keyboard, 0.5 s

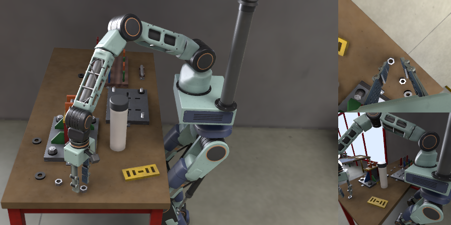R -213 1041 1031, -1 100 0, -45 0 -89, 42. Base. Camera 1839, 6 56 82, 99 -10 0

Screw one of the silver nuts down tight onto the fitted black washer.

> d6 f8 w6 e5 x1
